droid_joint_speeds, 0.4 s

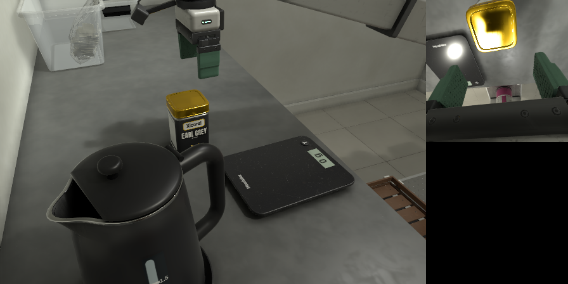R joints 2 107 310 319 0 -107 -5, 1058 -48 195, 0 0 -100, 5 -100 0, 94. Camera 1237 542 448, -27 -76 -59, -94 34 -1

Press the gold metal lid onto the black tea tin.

done
